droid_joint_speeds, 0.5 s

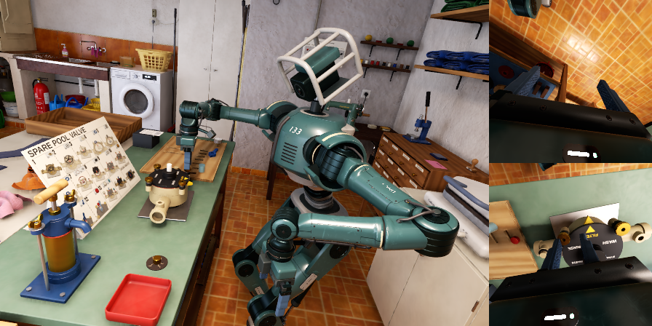R joints 87 34 -77 102 -90 102 -100, 447 -124 978, 0 0 -100, 21 98 0, 35. L joints 101 100 -115 129 -101 80 -149, 281 403 853, 0 0 -100, 0 100 0, 110. Torso joints 359. Base. Camera 571 916 1437, -29 -88 -38, -96 27 12

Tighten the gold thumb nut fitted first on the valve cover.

[-0.02, 0.08, 0.02, 0.05, 0.01, 0.02, -1.20, 0.68, 0.00, 0.00, 0.00, 0.00, 0.00, 0.00, 0.00, 0.00, 0.000, 0.000, 0.000, 0.000]
